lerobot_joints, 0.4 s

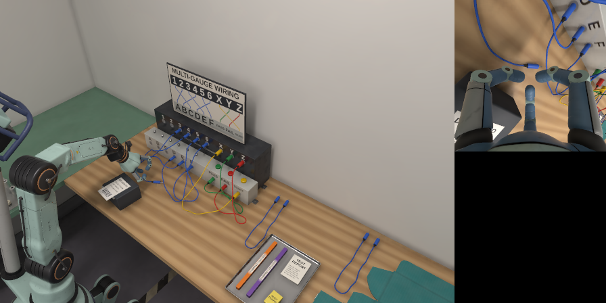R joints -18 -7 113 -32 38 113, 493 70 75, 48 -12 -87, 19 -95 24, 21, tips 0 -19 133, 16 9 133, -16 9 133. Torso joints 19. Base. Camera -168 -976 1186, 58 50 -65, 64 -77 -3
{"j1.pos": -17.8, "j2.pos": -7.4, "j3.pos": 113.1, "j4.pos": -31.7, "j5.pos": 38.5, "j6.pos": 112.8, "grip.pos": 15, "thumb_x.pos": 0.0, "thumb_y.pos": -18.6, "thumb_z.pos": 132.9, "index_x.pos": 15.7, "index_y.pos": 8.9, "index_z.pos": 132.7, "middle_x.pos": -16.4, "middle_y.pos": 9.0, "middle_z.pos": 133.1, "t1.pos": 18.5, "forward.pos": 0.0, "left.pos": 0.0, "turn_left.pos": 0.0}

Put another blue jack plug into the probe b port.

{"j1.pos": -22.9, "j2.pos": 1.7, "j3.pos": 102.5, "j4.pos": -40.2, "j5.pos": 57.0, "j6.pos": 148.3, "grip.pos": 15, "thumb_x.pos": 0.0, "thumb_y.pos": -19.2, "thumb_z.pos": 132.7, "index_x.pos": 15.8, "index_y.pos": 9.0, "index_z.pos": 132.7, "middle_x.pos": -16.5, "middle_y.pos": 9.2, "middle_z.pos": 133.2, "t1.pos": 18.5, "forward.pos": 0.0, "left.pos": 0.0, "turn_left.pos": 0.0}
